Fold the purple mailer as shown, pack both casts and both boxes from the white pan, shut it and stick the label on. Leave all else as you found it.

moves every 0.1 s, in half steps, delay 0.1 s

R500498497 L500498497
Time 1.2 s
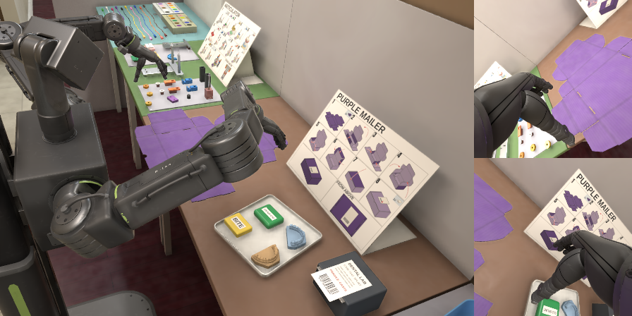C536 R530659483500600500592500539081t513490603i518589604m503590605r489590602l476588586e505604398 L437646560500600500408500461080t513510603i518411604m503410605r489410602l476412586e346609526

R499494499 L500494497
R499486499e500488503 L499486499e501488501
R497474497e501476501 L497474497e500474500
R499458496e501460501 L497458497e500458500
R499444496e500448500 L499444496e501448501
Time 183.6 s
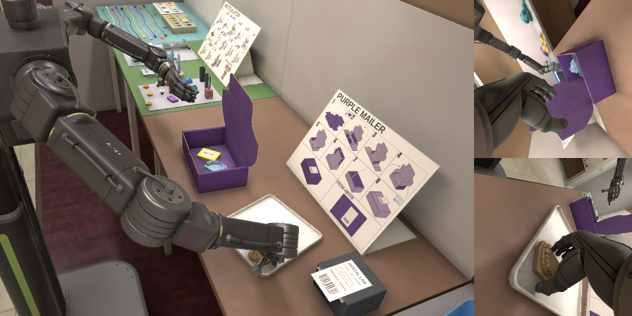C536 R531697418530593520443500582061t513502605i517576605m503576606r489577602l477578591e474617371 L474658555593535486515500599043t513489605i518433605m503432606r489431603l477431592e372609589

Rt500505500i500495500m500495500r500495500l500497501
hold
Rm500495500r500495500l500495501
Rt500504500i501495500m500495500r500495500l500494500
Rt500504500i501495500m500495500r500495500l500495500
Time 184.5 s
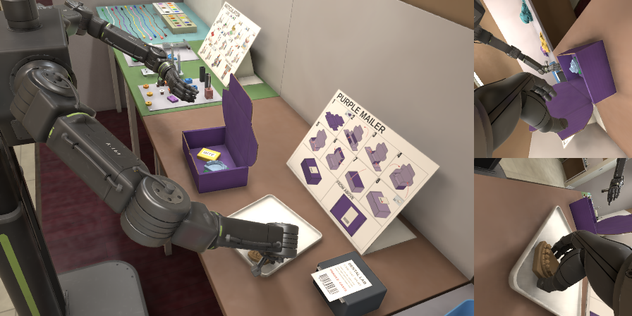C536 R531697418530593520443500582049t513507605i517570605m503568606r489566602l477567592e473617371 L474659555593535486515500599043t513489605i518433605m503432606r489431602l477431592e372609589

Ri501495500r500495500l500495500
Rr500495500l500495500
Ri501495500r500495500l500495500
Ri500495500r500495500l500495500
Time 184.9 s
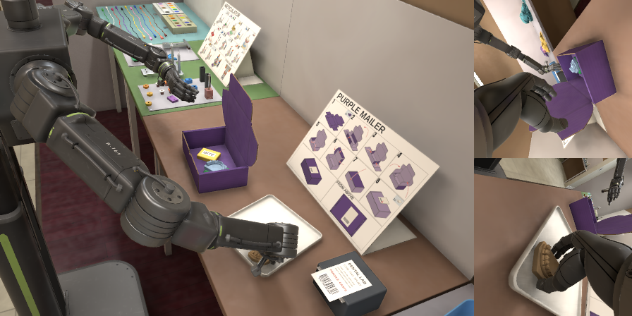C536 R531697418530593521443500582049t513506605i517568605m503568605r489560602l477561592e474617371 L474659555593535486515500599043t513489605i518433605m503432606r489431603l477431592e372609589

Ri500499500r500498500l500498500
Rt500508500i500497500m500499500r500505500l500506500
Rt500516499i500494500m500497500
Rt501520498i500490499m500495500
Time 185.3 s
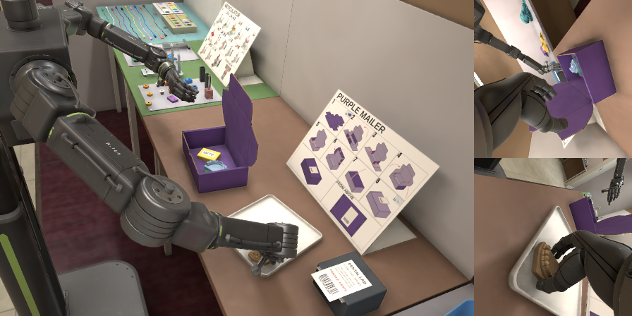C536 R531697418530593520443500582048t513508605i517568605m503568605r489559602l476561592e474617371 L474658555593535486515500599043t513489605i518433605m503432606r489431602l477431592e372609589

hold
Rt501518497i500487498m500492499r500498500l500498500
Ri500486498
Rt501518497
Ri500487498
R499496499
R499484499
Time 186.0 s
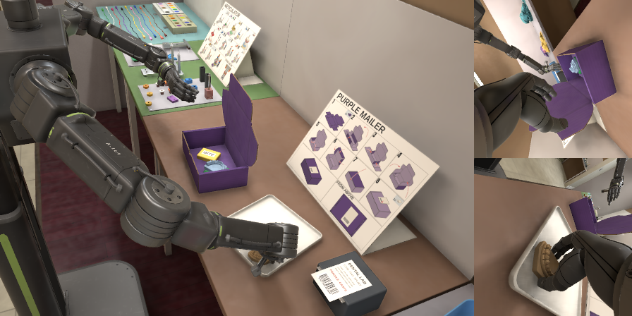C536 R531697418530593520443500582045t513509605i517567605m503567605r489560602l476562592e473617371 L474659555593535486515500599043t513489605i518433605m503432606r489431603l477431592e372609589

R500462500
R500436500
R497432500e496462479
R497450500
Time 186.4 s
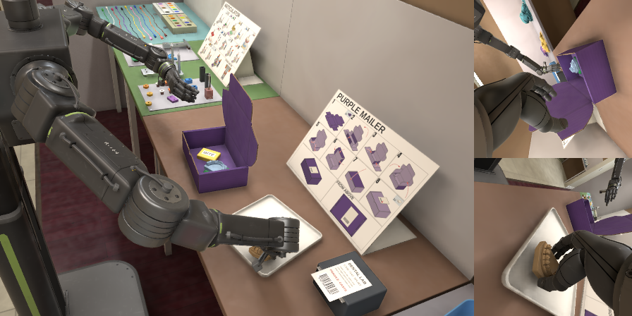C536 R531690418530593520443501582045t513509605i517567605m503567605r489560602l476562592e473614368 L474658555593535486515500599043t513489605i518433605m503432606r489431602l477431592e372609589

hold
hold
R499496499
hold
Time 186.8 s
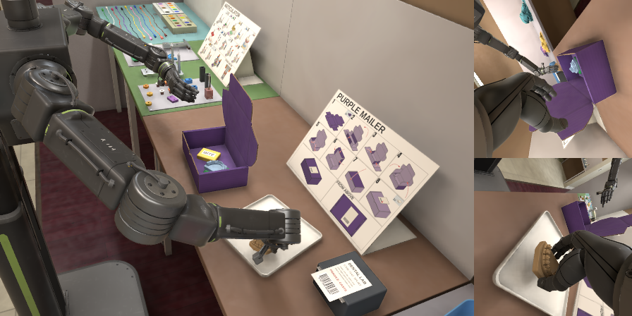C536 R531687418530593520443500582045t513509605i517567605m503567605r489560602l476562592e472611367 L474659555593535486515500599043t513489605i518433605m503432606r489431602l477431592e372609589

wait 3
R499498501
hold
hold
R486462525500504500500
R474432551500506500500
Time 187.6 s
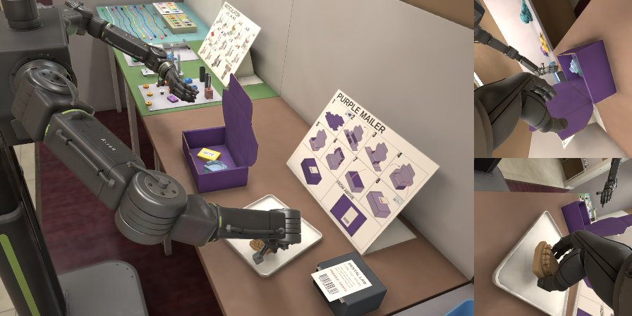C536 R531686418530593520444500583045t513509605i517567605m503567605r489560602l476562592e472611367 L474659555593535486515500599043t513489605i518433605m503432606r489431602l477431592e372609589

R454422579500508500500
R435436597500510500500
R422456609500510500500
R415468614501510501500e501486499
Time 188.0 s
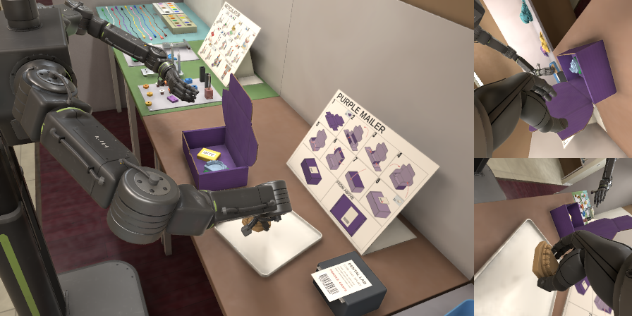C536 R523676432531593517448501585045t513509605i517567605m503567605r489560602l476562592e470606363 L474658555593535486515500599043t513489605i518433605m503432606r489431602l477431592e372609589

R411476618501510501500e511490509
R411480618503510500500e520494520
R415484622503510500500e531500534
R421486625503510500500e539502546
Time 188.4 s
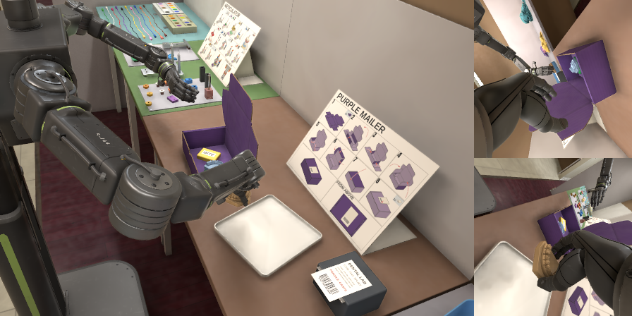C536 R510673450532593516453501588045t513509605i517567605m503567605r489560602l476562592e472605365 L474658555593535486515500599043t513489605i518433605m503432606r489431602l477431592e372609589

R432488631501510501500
R445492635501510501500
R455494640503510500500
R459498641503510500500
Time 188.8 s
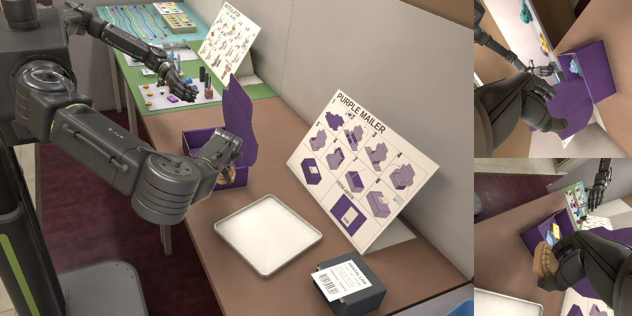C536 R501672470533594514457501590045t513509605i517567605m503567605r489560602l476562592e480607376 L474659555593535486515500599043t513489605i518433605m503432606r489431603l477431592e372609589

R462496641503512500500
R463498642500512500500
R463498642500512500500
R464498641501510499500e525532635
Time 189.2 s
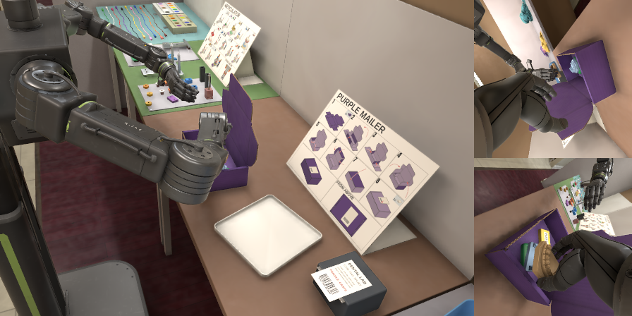C536 R496672492533594512462501593045t513509605i517567605m503567605r489560602l476562592e487612394 L474659555593535486515500599043t513489605i518433605m503432606r489431602l477431592e372609589

R464498641501510499500e517528637
R467502638501510499500e507528636
R470526621503510500500e494536623
R475554597503508500500
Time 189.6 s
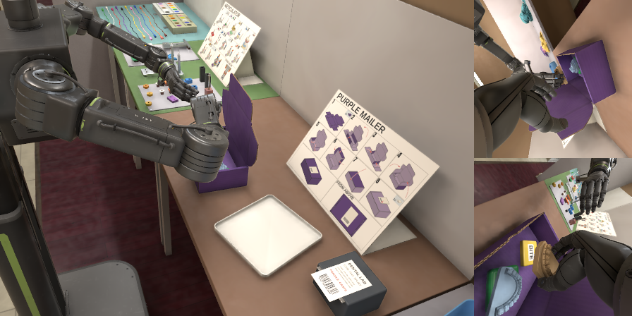C536 R491672514534593511467501594045t513509605i517567605m503567605r489560602l476562592e489616415 L474659555593535486514500599043t513489605i518433605m503432606r489431602l477431592e372609589

R484578561
R491586531500504500500
R497580508
R499570499
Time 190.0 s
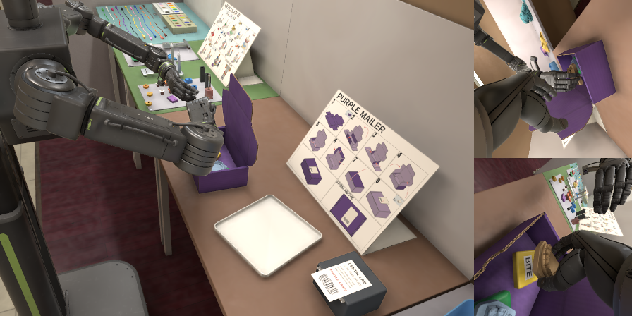C536 R489684522534593510470501595045t513509605i517567605m503567605r489560602l476562592e486623424 L474659555593535486515500599043t513489605i518433605m503432606r489431602l477431592e372608589

R499554496
R499538496t500514498i500491499m500494498
R501522496t500505500i500497500m500498500
R500510494t500499500i500501500m500501500r500501500l500501500
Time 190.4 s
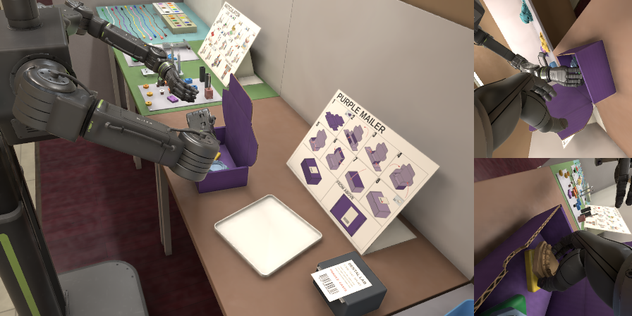C536 R489692522534593510470501595046t513509604i517567605m503567605r489560602l476562592e484627425 L474659555593535486515500599043t513489605i518433605m503432606r489431603l477431592e372608589

Rt500499500i500502500m500502500r500502500l500502500
Rt500499500i500502500m500502500r500503500l500503500
Rt500498500i500502500m500503500r500503500l500503500
Rt500495500i500505500m500506500r500507500l500507500
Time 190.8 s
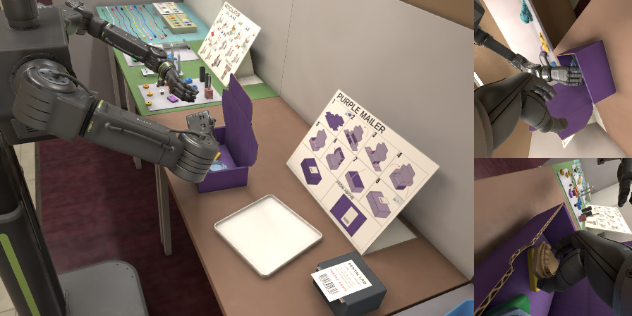C536 R489692522534593510470501595050t513507605i517570605m503570605r489563602l476565592e484628425 L474659555593535486515500599043t513489605i518433605m503432606r489431603l477431592e372608589

Rt500494500i500507500m500507500r500514500l500513499
Rt500496500
hold
Rl501502499
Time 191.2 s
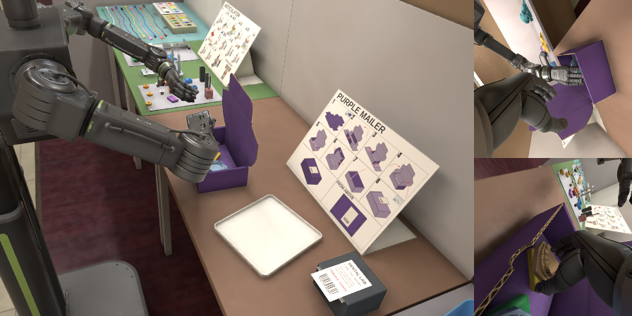C536 R489692522534593510470501595062t513502605i517576605m503576605r489576602l476578591e484628425 L474659555593535486515500599043t513489605i518433605m503432606r489431602l477431592e372609589

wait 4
R500498497
hold
hold
R499498496
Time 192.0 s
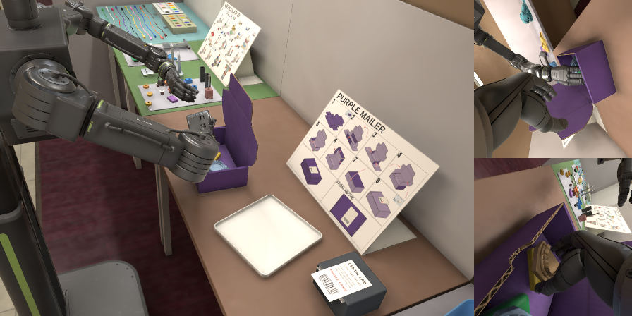C536 R489692522534593510470501595062t513502605i517576605m503576605r489577602l478575591e484627425 L474659555593535486515500599043t513489605i518433605m503432606r489431602l477431592e372609589

hold
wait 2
R499460499 L503498494500502497500
R499422496501500499500t500503500i500497500m500497500r500497500l499498500 L507496490
R502388487503500497500t500505500i500495500m500495500r500495500l499495500 L510496487499504496500
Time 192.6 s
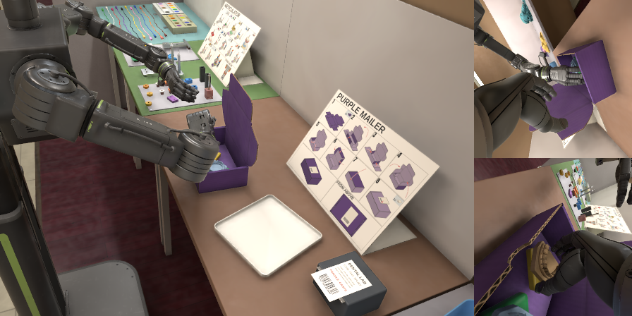C536 R489688522534593510470501595062t513502605i517576605m503576605r489576602l478575592e485626424 L475659555593534486515500599043t513489605i518433605m503432606r489431603l477431592e372609589

R505380470506500492500i500495500r500495500 L511496486500504494500
R512402435512502480500t500505500i500495500m500495500r500495500 L511496486499506493500
R518432401519504471500t500505500i500495500m500495500r500495500l500500499 L511496486499506493500
R524458373524506462500e483504348 L511496486499506493500
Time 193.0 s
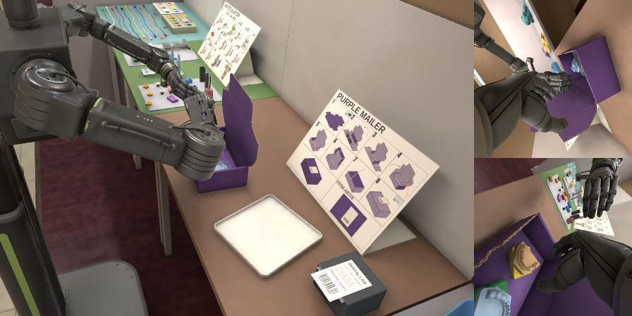C536 R491672515542590515471498596049t513508605i517570605m503570605r489570602l477570591e488620413 L477658553594531483518500598043t513489605i518433605m503432606r489431603l477431592e374610588

R527470359527506456500t500503500i500498500m500499500r500498500 L511496486
R530476353527506454500t500509499i500495499m500497499 L511496486500504494500
R530478356527504454500t500502500i500499500m500499500 L511496486500504494500
R533480365526498455500t499500500i500501500 L511496486499506493500
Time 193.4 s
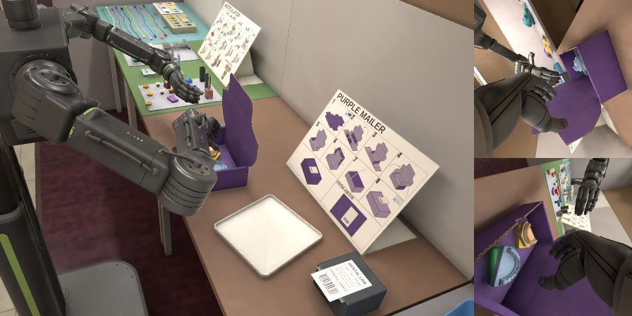C536 R496667494561575525473490596039t513514604i517565605m503567605r489568602l477570591e481622387 L479658551594528480520500598043t513489605i518433605m503432606r489431602l477431592e376612588

R534482377523490458500t500497500m500501500 L511496486
R534482391520478461500t500498500 L513496487497506494500
R534484406515468463500 L511496489497506494500
R535484413513462465500 L511496489499506493500
